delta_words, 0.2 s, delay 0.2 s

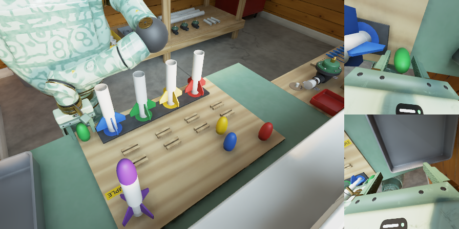R -475 371 253, 0 100 0, -90 0 -43, 110. L -308 574 472, 0 100 0, -83 0 -55, 57. Base. Camera 620, 1 71 70, 100 -1 0

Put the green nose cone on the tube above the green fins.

R right 0 L up 2 tipaway 0 close 29 B500500500
